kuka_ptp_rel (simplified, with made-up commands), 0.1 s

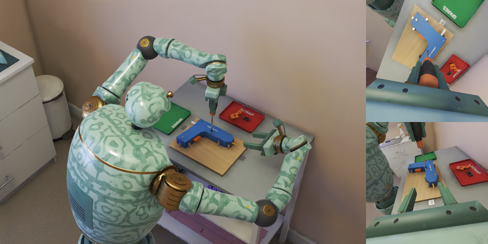R joints 83 46 -52 81 -80 105 -104, 566 -165 123, -24 88 -41, 96 27 -1, 56. L joints 141 11 -99 84 -94 111 -20, 519 9 198, 0 0 -100, 82 57 0, 31. Torso joints 149. Base. Camera -444 -1041 1514, 43 56 -70, 79 -61 0

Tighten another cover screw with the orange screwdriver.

L: PTP_REL {A1 0.08, A2 -0.13, A3 -0.15, A4 -0.19, A5 0.53, A6 0.07, A7 -12.76}
L: GRIP(0.0)
